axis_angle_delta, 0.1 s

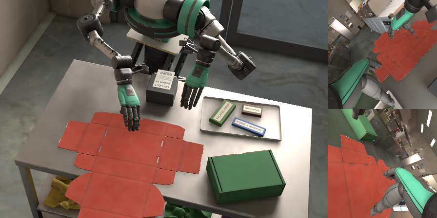R 641 197 119, 32 -2 -95, 54 83 16, 96, tips 15 -12 123, 21 106 124, 4 106 125, -13 107 122, -28 104 102. L 455 368 172, 0 0 -100, -100 0 0, 96, tips 15 12 123, 21 -106 124, 4 -106 125, -13 -107 122, -28 -104 102. Base. Camera 1689 794 1474, -63 -27 -73, -45 89 5

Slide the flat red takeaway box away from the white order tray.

right position: -1.8 -0.2 -0.2; rotation: 0.17 0.86 -0.48 13.0; thumb: 0.0 0.0 0.0; index: 0.0 0.0 0.0; ring: 0.0 0.0 0.0; little: 0.0 0.0 0.0
left position: 0.0 0.0 0.0
